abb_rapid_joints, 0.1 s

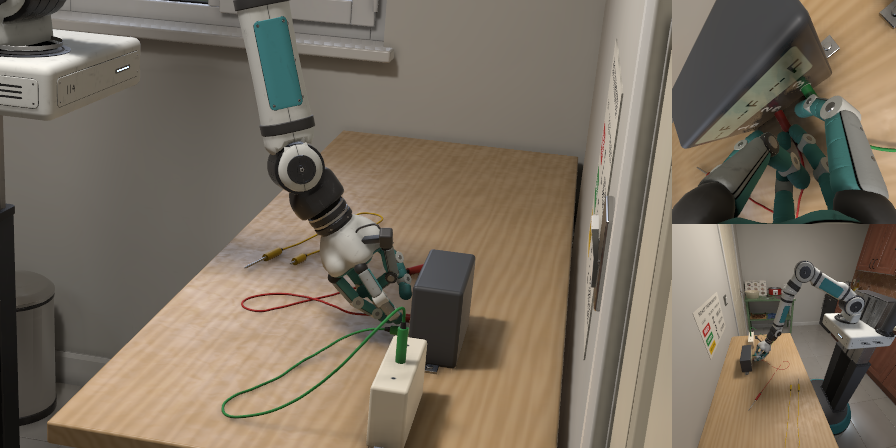R joints 9 56 108 142 23 33, 664 -34 50, 58 15 -80, -81 9 -58, 22, tips 0 28 100, 33 -11 147, 9 11 151, -8 11 151, -33 -11 147. Torso joints 857. Camera 904 -1525 658, -21 93 -31, 97 24 6
MoveAbsJ [9.1,56.1,108.0,142.1,23.5,33.1], vmax, fine, tool0;
g_MoveTo 21.8;
Set_thumb [0.0,28.5,100.0];
Set_index [33.1,-10.9,146.6];
Set_middle [9.2,11.1,150.8];
Set_ring [-8.2,11.1,150.7];
Set_little [-32.7,-10.6,147.0];
Set_torso [857.4];

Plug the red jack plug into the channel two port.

MoveAbsJ [9.0,56.2,107.2,141.8,23.4,33.6], vmax, fine, tool0;
g_MoveTo 6.8;
Set_thumb [0.0,28.4,100.1];
Set_index [33.0,-10.1,146.4];
Set_middle [1.2,5.5,146.8];
Set_ring [-0.4,6.3,147.4];
Set_little [-32.8,-10.8,146.9];
